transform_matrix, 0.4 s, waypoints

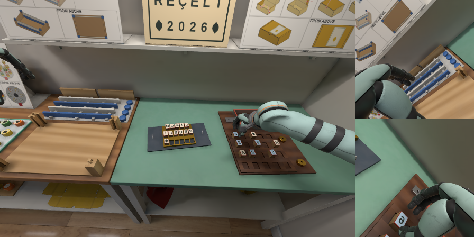R 563 -328 55, 0 0 -100, 100 -8 0, 30, tips 13 19 104, 20 61 105, 5 61 106. L 523 303 328, 0 1 -100, -100 0 0, 81, tips 13 10 103, 18 -89 104, 3 -90 105. Base. Camera 207 -12 509, 70 -11 -70, -13 -99 3
right matrix: 0.082 0.997 0.000 0.563 0.997 -0.082 -0.003 -0.328 -0.003 0.000 -1.000 0.055; gripper: 0.030; thumb: 0.013 0.019 0.104; index: 0.020 0.061 0.105; middle: 0.005 0.061 0.106
left matrix: 0.002 -1.000 -0.003 0.523 -1.000 -0.002 0.005 0.303 -0.005 0.003 -1.000 0.328; gripper: 0.081; thumb: 0.013 0.010 0.103; index: 0.018 -0.089 0.104; middle: 0.003 -0.090 0.105
base: 0.000 0.000 0.000

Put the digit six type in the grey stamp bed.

right matrix: 0.098 0.995 -0.002 0.565 0.995 -0.098 0.003 -0.328 0.002 -0.002 -1.000 0.032; thumb: 0.013 0.018 0.104
